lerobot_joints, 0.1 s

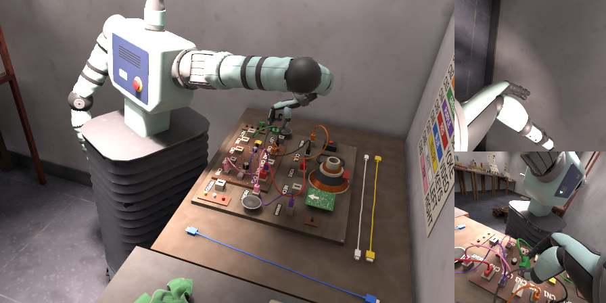R joints 76 102 -88 117 -80 107 60, 241 -369 982, -40 -19 -90, -43 90 0, 9, tips 12 24 104, 13 53 105, 6 38 53. L joints -33 15 -38 53 24 97 100, 52 303 646, 94 1 35, -27 -61 74, 81, tips 13 10 103, 18 -89 104, 3 -90 105. Torso joints 255. Base. Camera -593 -1050 1613, 56 61 -56, 76 -65 4
{"right_j1.pos": 75.6, "right_j2.pos": 102.4, "right_j3.pos": -88.0, "right_j4.pos": 117.5, "right_j5.pos": -80.3, "right_j6.pos": 107.4, "right_j7.pos": 60.2, "right_grip.pos": 11, "right_thumb_x.pos": 12.1, "right_thumb_y.pos": 24.4, "right_thumb_z.pos": 104.2, "right_index_x.pos": 13.0, "right_index_y.pos": 53.5, "right_index_z.pos": 105.4, "right_middle_x.pos": 5.9, "right_middle_y.pos": 38.3, "right_middle_z.pos": 52.6, "left_j1.pos": -33.1, "left_j2.pos": 14.9, "left_j3.pos": -37.7, "left_j4.pos": 52.9, "left_j5.pos": 23.8, "left_j6.pos": 96.6, "left_j7.pos": 99.8, "left_grip.pos": 100, "left_thumb_x.pos": 12.7, "left_thumb_y.pos": 10.4, "left_thumb_z.pos": 103.3, "left_index_x.pos": 17.8, "left_index_y.pos": -89.1, "left_index_z.pos": 104.2, "left_middle_x.pos": 3.4, "left_middle_y.pos": -89.6, "left_middle_z.pos": 105.2, "t1.pos": 255.3, "forward.pos": 0.0, "left.pos": 0.0, "turn_left.pos": 0.0}

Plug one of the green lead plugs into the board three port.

{"right_j1.pos": 74.8, "right_j2.pos": 98.3, "right_j3.pos": -96.0, "right_j4.pos": 117.6, "right_j5.pos": -81.7, "right_j6.pos": 99.9, "right_j7.pos": 61.4, "right_grip.pos": 0, "right_thumb_x.pos": 13.7, "right_thumb_y.pos": 38.2, "right_thumb_z.pos": 100.0, "right_index_x.pos": 15.6, "right_index_y.pos": 39.8, "right_index_z.pos": 101.5, "right_middle_x.pos": 5.9, "right_middle_y.pos": 38.3, "right_middle_z.pos": 52.5, "left_j1.pos": -33.2, "left_j2.pos": 14.9, "left_j3.pos": -37.7, "left_j4.pos": 53.1, "left_j5.pos": 23.8, "left_j6.pos": 96.6, "left_j7.pos": 99.8, "left_grip.pos": 100, "left_thumb_x.pos": 12.7, "left_thumb_y.pos": 10.2, "left_thumb_z.pos": 103.3, "left_index_x.pos": 17.8, "left_index_y.pos": -89.0, "left_index_z.pos": 104.3, "left_middle_x.pos": 3.4, "left_middle_y.pos": -89.4, "left_middle_z.pos": 105.3, "t1.pos": 254.9, "forward.pos": 0.0, "left.pos": 0.0, "turn_left.pos": 0.0}
